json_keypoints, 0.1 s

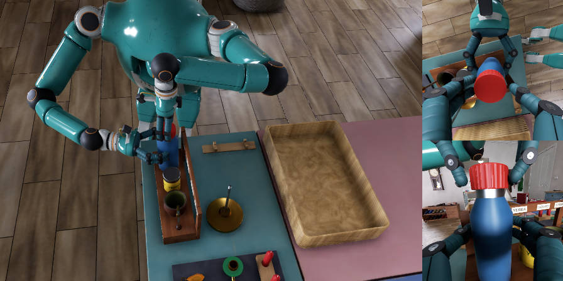R 462 109 149, -8 100 -1, 100 8 1, 61, tips 0 -40 145, 12 38 146, -12 37 146. L 457 117 234, 0 0 -100, -100 -2 0, 58, tips 0 38 145, 12 -37 147, -12 -37 147. Base. Camera 1151 300 1069, -63 -4 -78, -15 99 6
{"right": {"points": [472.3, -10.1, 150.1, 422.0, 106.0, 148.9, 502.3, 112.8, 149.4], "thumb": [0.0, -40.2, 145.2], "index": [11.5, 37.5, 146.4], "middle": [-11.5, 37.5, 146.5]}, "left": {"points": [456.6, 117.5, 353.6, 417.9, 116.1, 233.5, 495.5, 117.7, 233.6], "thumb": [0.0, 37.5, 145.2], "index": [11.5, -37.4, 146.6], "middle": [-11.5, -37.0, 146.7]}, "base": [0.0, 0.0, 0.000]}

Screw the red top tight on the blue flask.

{"right": {"points": [471.9, -10.3, 150.2, 429.0, 106.5, 149.0, 494.5, 112.1, 149.4], "thumb": [0.0, -14.6, 139.4], "index": [11.5, 16.9, 142.4], "middle": [-11.5, 16.9, 142.5]}, "left": {"points": [456.6, 116.4, 353.4, 422.5, 98.4, 233.3, 491.5, 133.4, 233.4], "index": [11.5, -36.8, 146.5], "middle": [-11.5, -37.1, 146.7]}}
